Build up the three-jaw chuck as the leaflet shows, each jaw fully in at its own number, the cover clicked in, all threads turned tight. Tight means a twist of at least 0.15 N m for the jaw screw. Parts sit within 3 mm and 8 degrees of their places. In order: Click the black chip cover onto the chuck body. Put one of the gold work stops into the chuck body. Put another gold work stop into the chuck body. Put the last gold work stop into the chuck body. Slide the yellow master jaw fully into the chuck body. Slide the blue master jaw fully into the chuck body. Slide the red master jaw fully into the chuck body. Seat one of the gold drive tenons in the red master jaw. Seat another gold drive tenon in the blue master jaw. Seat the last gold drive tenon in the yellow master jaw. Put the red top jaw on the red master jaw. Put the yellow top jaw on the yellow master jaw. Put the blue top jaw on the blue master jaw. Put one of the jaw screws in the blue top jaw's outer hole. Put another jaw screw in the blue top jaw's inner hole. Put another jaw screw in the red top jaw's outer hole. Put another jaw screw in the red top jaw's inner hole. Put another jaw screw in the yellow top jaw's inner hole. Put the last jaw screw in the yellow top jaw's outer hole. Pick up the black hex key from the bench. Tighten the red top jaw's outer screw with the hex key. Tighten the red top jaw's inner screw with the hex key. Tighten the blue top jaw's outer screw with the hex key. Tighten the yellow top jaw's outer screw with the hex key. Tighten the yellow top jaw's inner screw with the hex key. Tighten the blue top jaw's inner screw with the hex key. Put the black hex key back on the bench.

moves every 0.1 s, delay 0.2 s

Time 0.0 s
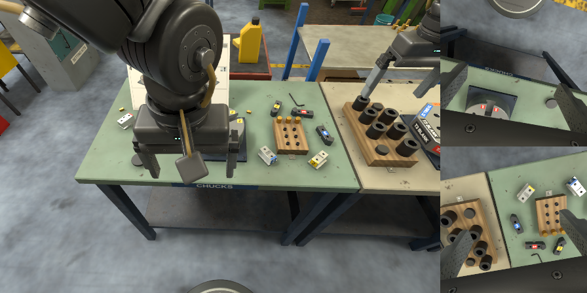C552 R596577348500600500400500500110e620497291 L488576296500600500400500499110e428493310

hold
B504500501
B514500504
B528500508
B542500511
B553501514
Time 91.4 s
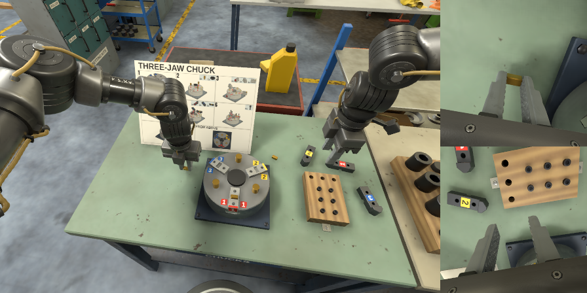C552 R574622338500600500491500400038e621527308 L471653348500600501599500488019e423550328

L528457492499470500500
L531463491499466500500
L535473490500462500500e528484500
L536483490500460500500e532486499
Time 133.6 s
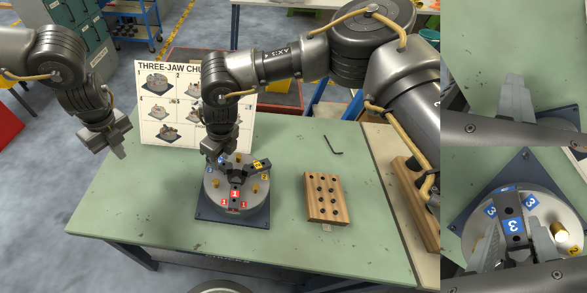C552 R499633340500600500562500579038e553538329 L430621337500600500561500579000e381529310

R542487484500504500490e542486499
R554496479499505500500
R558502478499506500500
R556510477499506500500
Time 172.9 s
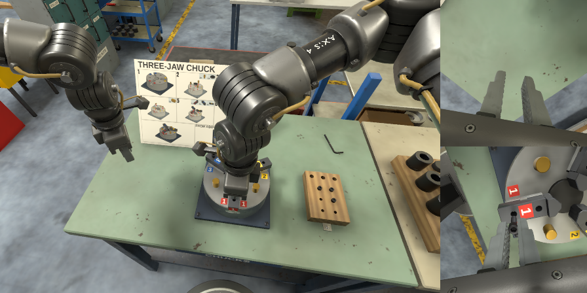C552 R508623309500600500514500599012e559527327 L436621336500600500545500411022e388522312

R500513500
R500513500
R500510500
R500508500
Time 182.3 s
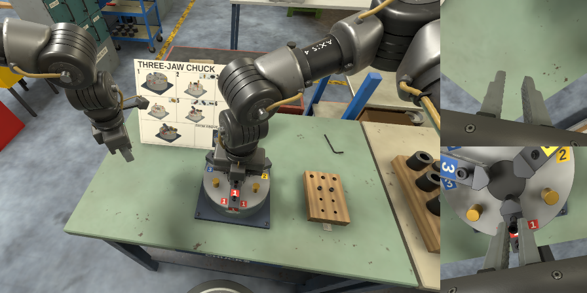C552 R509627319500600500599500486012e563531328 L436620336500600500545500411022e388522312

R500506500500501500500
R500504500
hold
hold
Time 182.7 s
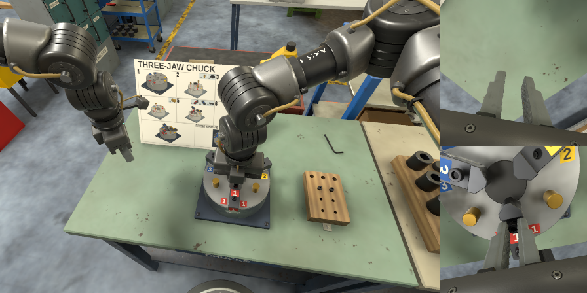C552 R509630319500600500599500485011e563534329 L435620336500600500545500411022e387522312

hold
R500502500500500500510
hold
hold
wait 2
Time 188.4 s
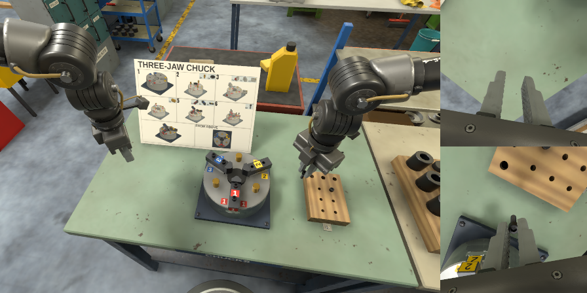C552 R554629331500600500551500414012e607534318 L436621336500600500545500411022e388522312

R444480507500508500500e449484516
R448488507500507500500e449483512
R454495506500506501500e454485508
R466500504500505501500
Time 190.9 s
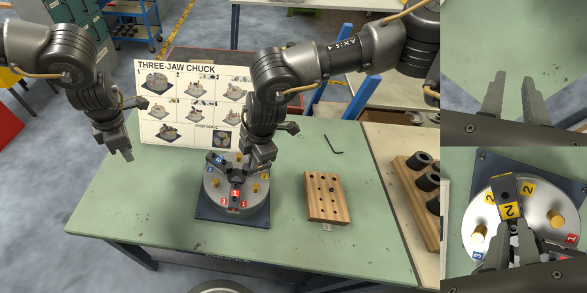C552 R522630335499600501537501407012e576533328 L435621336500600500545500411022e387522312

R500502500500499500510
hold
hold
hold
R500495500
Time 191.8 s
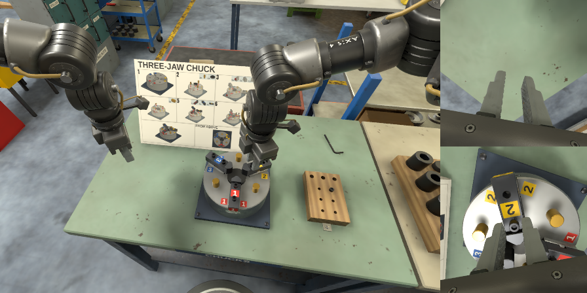C552 R523627335499600501537501407028e578531327 L436621336500600500545500411022e388522312

R550500494500512500500
R558508492499514500500
R560515491499514500500
R559521492500514500500
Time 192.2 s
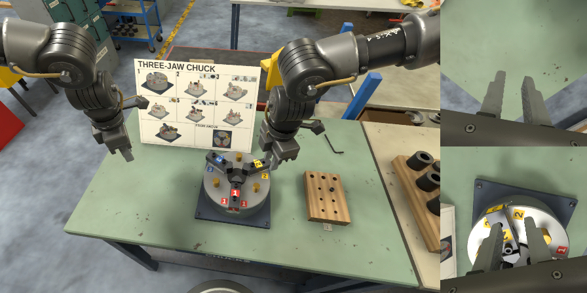C552 R540626333499600501523501403028e594530323 L436620336500600500545500411022e388522312

R558523492500514499500
R557524492500514499500e548516476
R557524492500513500500e545515473
R553522493500512500500
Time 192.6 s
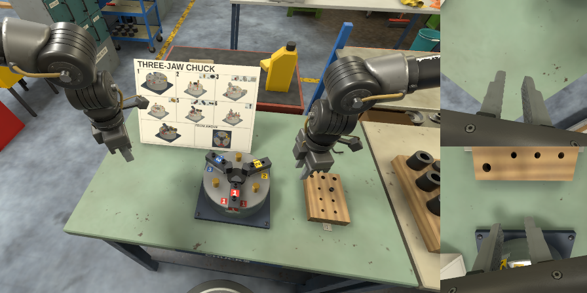C552 R562635330500600500505500400028e614537315 L436620336500600500545500411022e387522312

R547519494500511500500
R537515495500509500500
R528511496500507500500
R517506498500504499500
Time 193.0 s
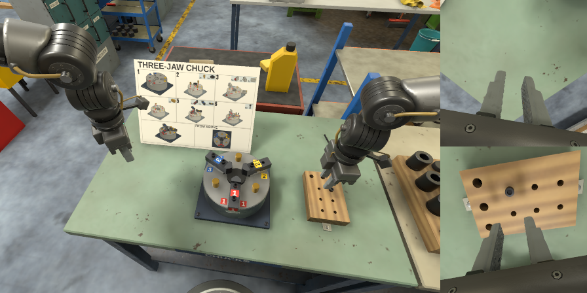C552 R581643328499600500490500401028e628542305 L435621336500600500545500411022e387522312

R508503499
hold
R500500500500500500500
hold
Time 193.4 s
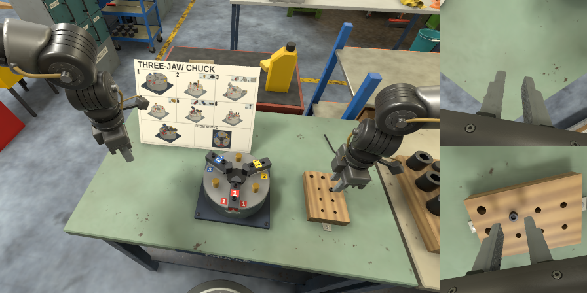C552 R585644327500600500486500401028e631544302 L435621336500600500545500411022e387522312

R499501500
R500505500
R501509500
R501512500500501500500
R501512500
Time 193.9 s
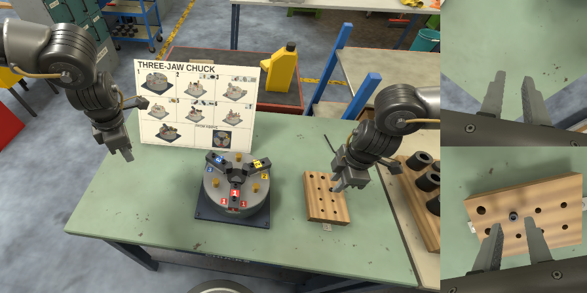C552 R585646327500600500486500401028e631545302 L436621336500600500545500411022e387522312

R500513499
R500512499
R500508500
hold
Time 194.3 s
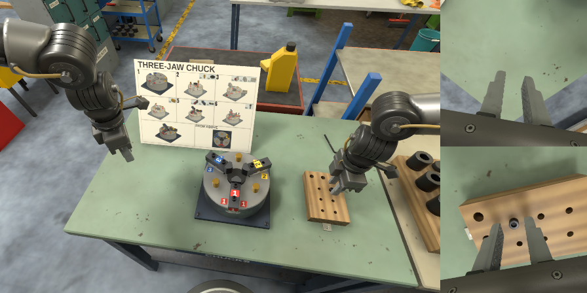C552 R586650327500600500485500401028e631547303 L436621336500600500545500411022e387522312

hold
R499500500500500500472
hold
hold
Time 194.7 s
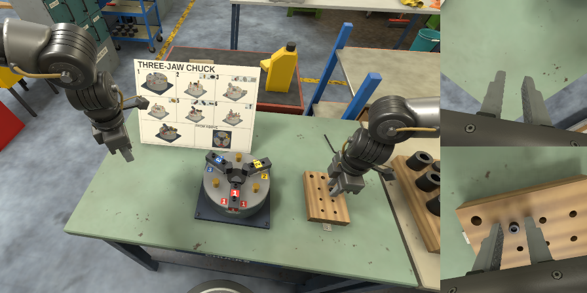C552 R586652327500600500485500401028e630549303 L436621336500600500545500411022e388522312

R500499499
hold
hold
hold
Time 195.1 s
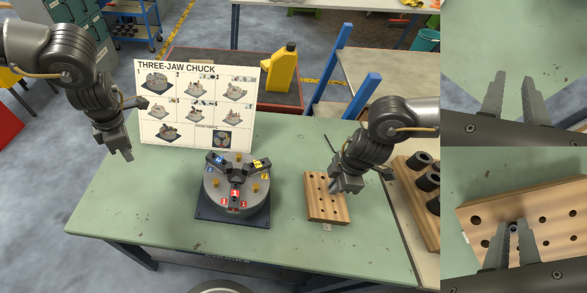C552 R586652327500600500485500401012e630549303 L436621336500600500545500411022e387522312

R500495500
R500488500e502490498
R500479501e501484498
R497473501500499500500e501481498
R484470503500495500500e492480506
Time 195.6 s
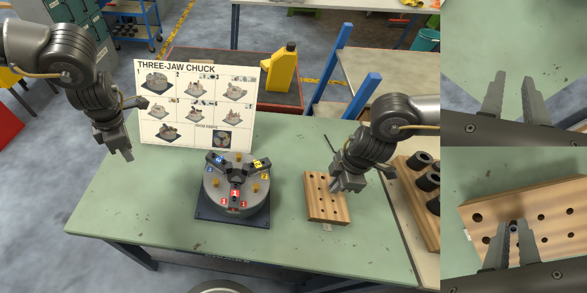C552 R586648327500600500485500401012e631545302 L435620336500600500545500411022e387522312

R470472506500491500500e480481516
R459473509499489500500e470481524
R455473510499488500500e465480525
R453474510500488500500
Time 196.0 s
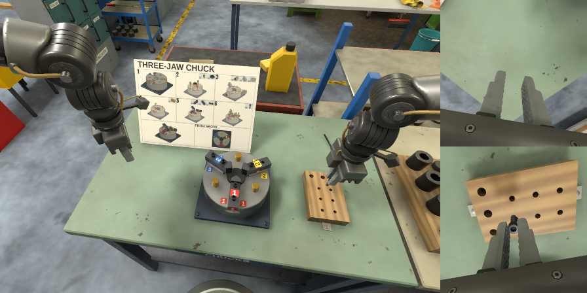C552 R576637329500600500495500400012e624538307 L435620336500600500545500411022e387522312

R454475509500487500500
R454474509500487500500
R453475510500487500500
R451480511500487500500
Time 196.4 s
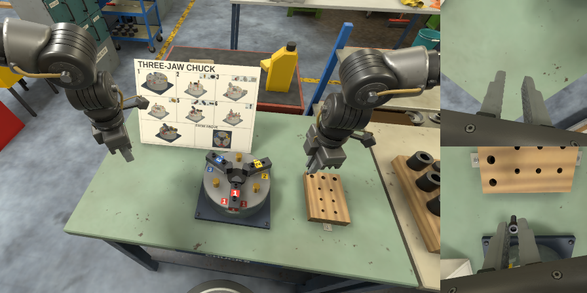C552 R558627333500600500512500401012e610531316 L436620336500600500545500411022e387522312

R449486511500486500500e454487517
R455493509500487500500e458491514
R462497508500489500500
R471501506500492501500
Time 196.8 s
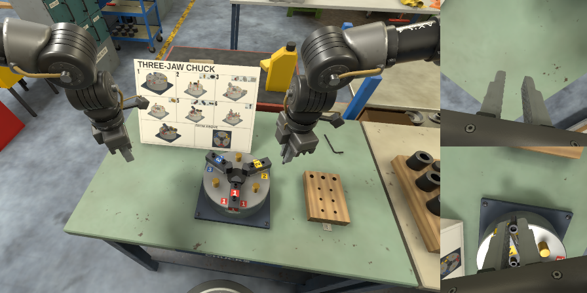C552 R542621336500600500527500404012e597527321 L436620336500600500545500411022e388522312

R480502504500495501500
R490502502
R496501501501499500500
hold
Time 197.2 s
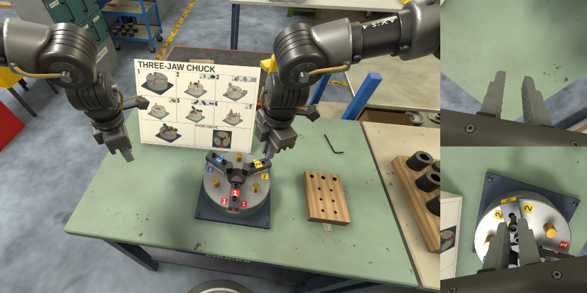C552 R531621338500600500537500407012e586526325 L436621336500600500545500411022e388522312

hold
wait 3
R501500500
hold
hold
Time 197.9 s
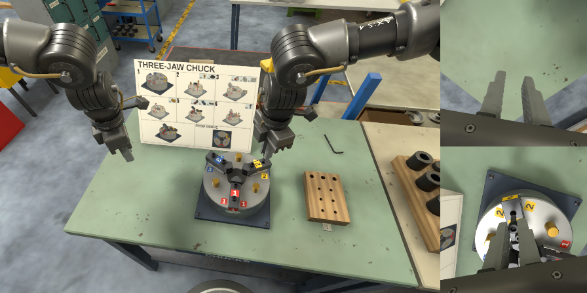C552 R531621339500600501537501407012e584526325 L436621336500600500545500411022e388522312

hold
R501502500
R500504500
R500508500
R500510500
R500512500
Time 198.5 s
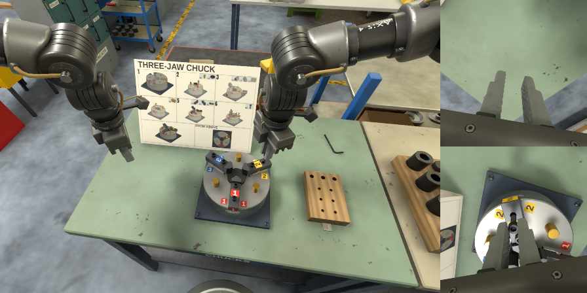C552 R531623339500600500537500407012e584528325 L436621336500600500545500411022e388522312

R500513500500500500500
R500512500
R500510500
R500507500500500500500
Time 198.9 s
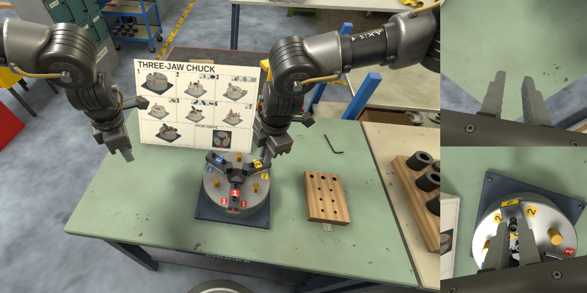C552 R531628339500600500537500407012e584531326 L436621336500600500545500411022e388522312

R500505500
hold
hold
hold
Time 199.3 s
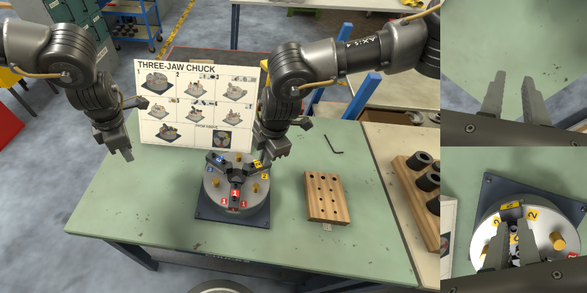C552 R531630339500600500537500407012e584533327 L436621336500600500545500411022e388522312

R500501500500500500510
hold
hold
hold
R500498499
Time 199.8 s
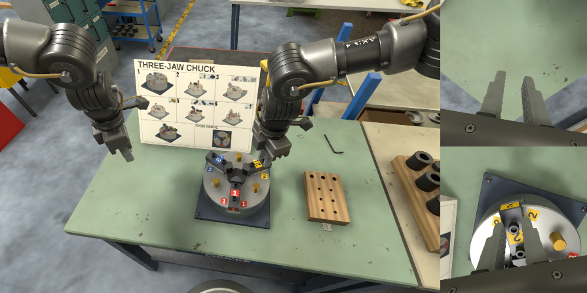C552 R531630339500600500537500407022e584533326 L436621336500600500545500411022e388522312

R500493500
R502487501500499500508
R511489507500494500500
R523494514500488500500
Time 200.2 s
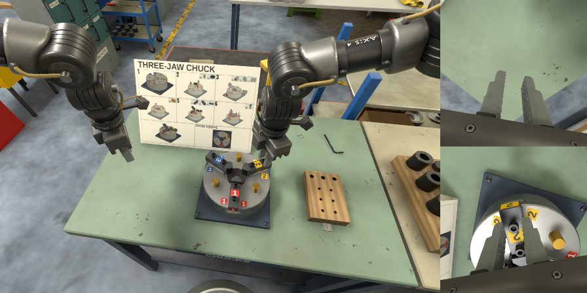C552 R531628339500600500537500407022e584531326 L436621336500600500545500411022e388522312

R536503522500482500500e523496493
R545510528500478500500e526498492
R549515530500475500500
R550517530500474500500
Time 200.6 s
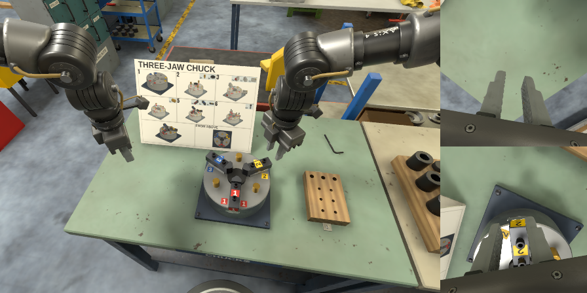C552 R541627345500600500553500415030e590530325 L436621336500600500545500411022e388522312

R550517530500474500500
R550517530500475500500
R550517531500474500500e518522496
R550518530501474500500e516526497
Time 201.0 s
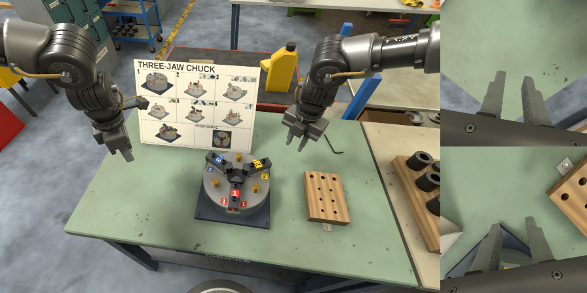C552 R562635358500600500580500440030e600533321 L436621336500600500545500411022e388522312

R550519530501474500500e512527498
R550518530501474500500e504523500
R550518531501474500500e499524502
R547516530501475500500e493526504
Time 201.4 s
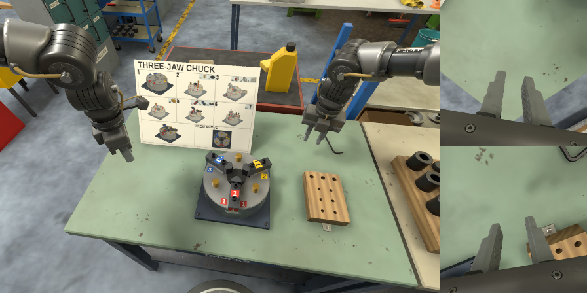C552 R582642370500600500596500471030e604543321 L435621336500600500545500411022e387522312

R543515527501478500500e488528505
R536514522500481499500e480528508
R527511517500485499500e478522508
R519507512500489499500e480516506
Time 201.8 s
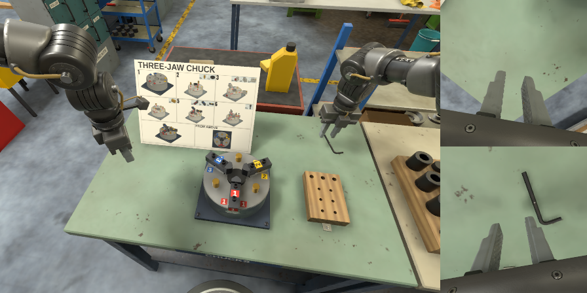C552 R597647379499600500600501497030e602550322 L436621336500600500545500411022e387522312

R510503507501494500500e490510503
Re497504501
R500500500
hold
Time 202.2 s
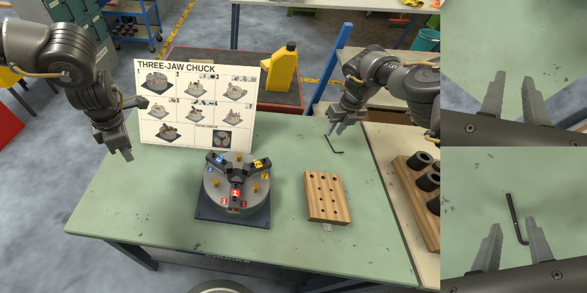C552 R604649383500600500599500511030e595557324 L436620336500600500545500411022e388522312

hold
R500503500
R500507500
R500513499
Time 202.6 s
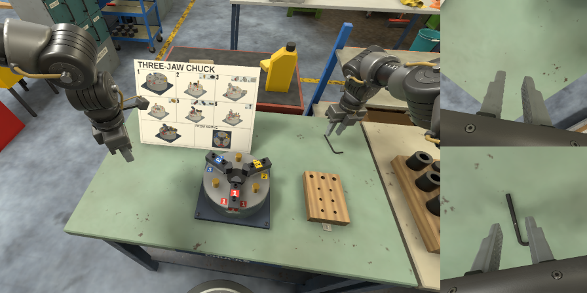C552 R604650383500600500599500510030e595558324 L436621336500600500545500411022e387522312

R500516500
R500518500
R500518500
R500514499
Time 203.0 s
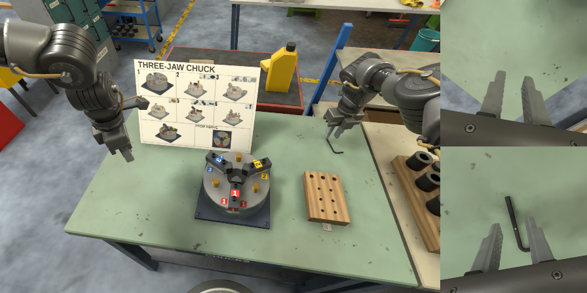C552 R604656383500600500599500511030e593563325 L435621336500600500545500411022e387522312

R500510500
R500505500
hold
hold
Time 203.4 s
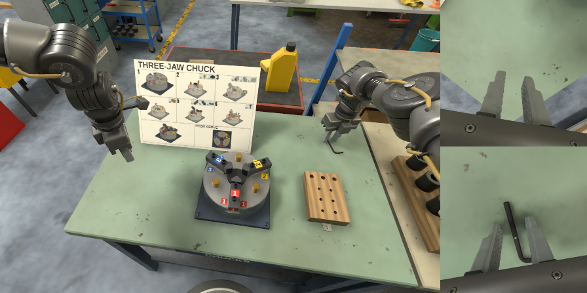C552 R604660383500600500599500511030e591566325 L436621336500600500545500411022e388522312

R500499500500500500470
hold
hold
hold
hold
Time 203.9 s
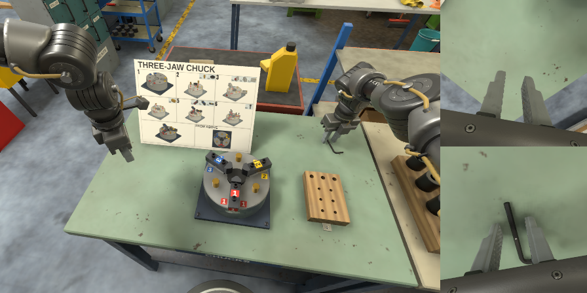C552 R604660383500600500599500511020e591567325 L436621336500600500545500411022e388522312

hold
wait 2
R498493499 L502499500501495500508
R494487497500501501500 L504498500502489501500
R484482493500502504500 L506496500503482502500e509494503
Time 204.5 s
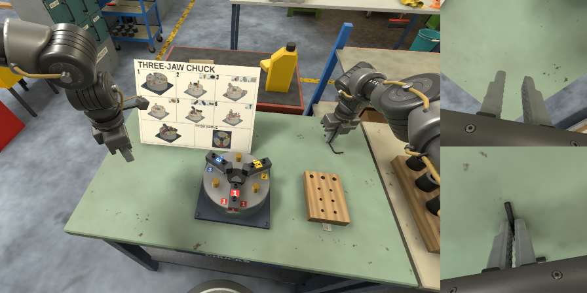C552 R604660383500600500599500511005e591566325 L436621336500600500545500411022e388522312

R472482487499503507500 L508495500504476503500
R459479482499504509500 L510494501505469505500
R451475479499505511500 L512493501505463506500
R446472478499506512500 L512493500505460507500
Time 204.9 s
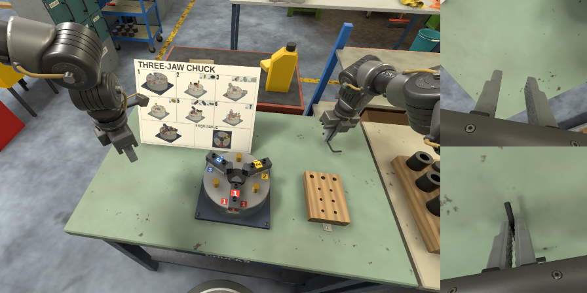C552 R596654380494600500600506508005e601557322 L438619336496600504567505426030e392520314

R445472476499506513500 L512492500504459507500
R444472477500506513500 L512492499503459507500e536491510
R444472477500506514500 L512492499502459508500e541484507
R444473477500507514500 L512492498501460508500e541486506
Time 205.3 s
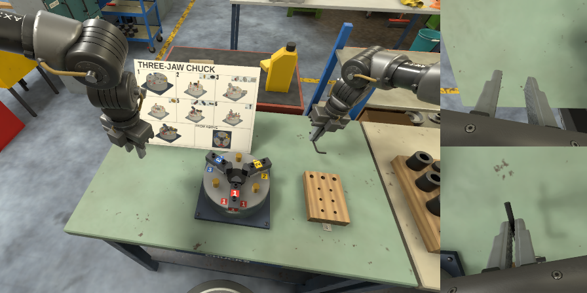C552 R579645373481598500598519501005e610553318 L442617337486599505592515463030e401519317

R445474477500506514500 L513492497500460508500e539488504
R444473477500506513500 L513492497498460508500e535492504
R444472477500506513500 L513492496497460508500e531496503
R444472477501506513500 L513492496496460507500e528497502
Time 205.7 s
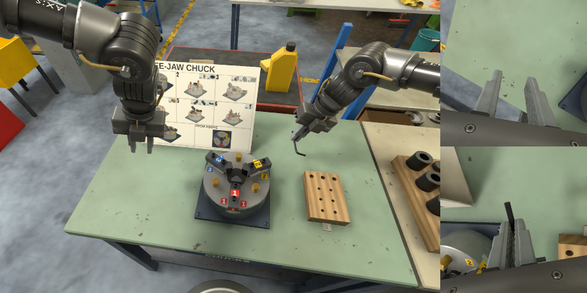C552 R557634364465594504593535493005e617552314 L447614336475597496596525516030e415514320

R444473477501506513500 L514492496496459507500e522500502
R445472478502506513500 L515492496495459506500e518501502
R445472478502506513500 L516492496494460505500e512504503
R446472479502506512500 L517492496493460504500e505508504
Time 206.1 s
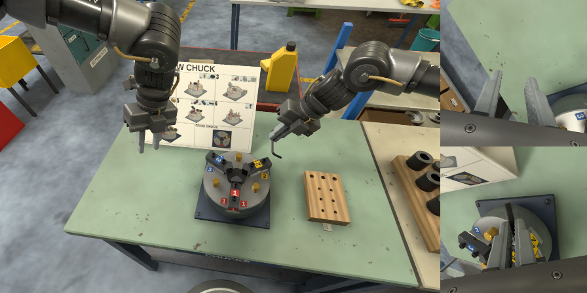C552 R536623355450586509585550486005e619554312 L452610335473594477572535560030e427512321

R448473480502506512500 L517492496493460503500e498509504
R452476482503505511500 L518493496492460502500e490510503
R457482484503504510500 L518492498492459501500e480512503
R466494491502503506500 L519491498492460500500
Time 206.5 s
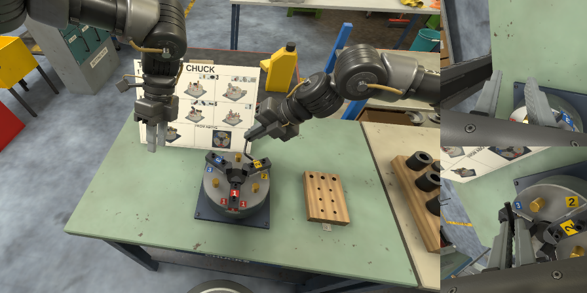C552 R513612346437576517573565481005e614556315 L460607333488589456523546586030e428515322

R474507498 L520492499492460499500
R483512503 L520492500492460498500
R490510503 L520492501493460496500
R496505502 L520491501493459495500
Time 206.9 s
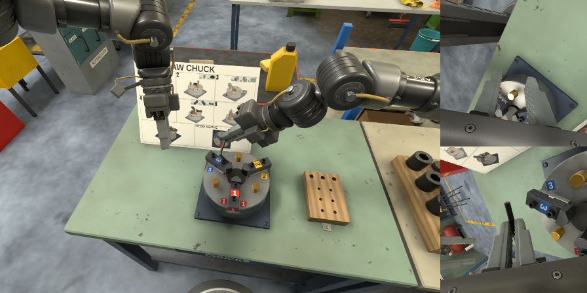C552 R500610344432571521568571480005e608560319 L467604333515583447477555580030e415524323

L521491501494459495500
L520491503494459494500
L521492504495460493500
L522497503496465493500
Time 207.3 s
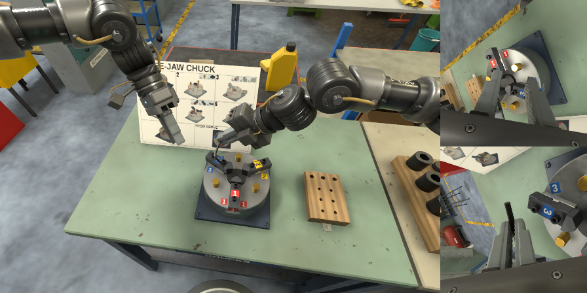C552 R499612344432571521568571480005e607561319 L474601333542578454447562557030e399535321

L524504501498472494500
L524512497499483496500
L522517495
L519518495
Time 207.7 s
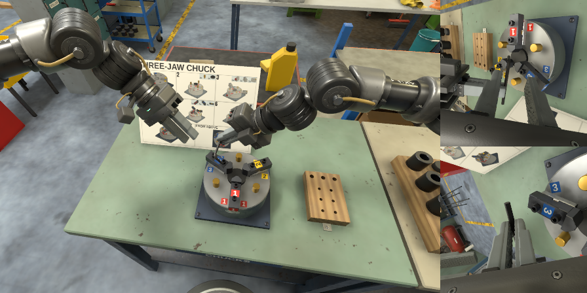C552 R499612344433571521568571480005e607561319 L484601334566571478432570522030e385551315

L514515496
L510511497
L507507497
L504504498
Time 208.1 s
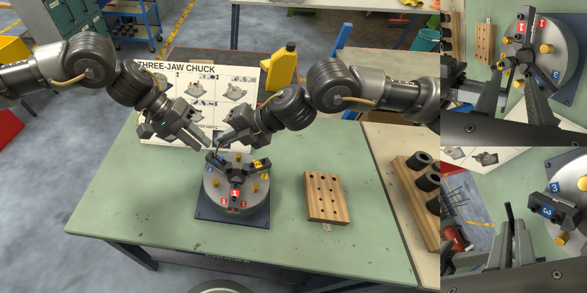C552 R499612344432571521568571480005e607561319 L489606333568571480432571520030e387555316

hold
hold
L500500500
hold
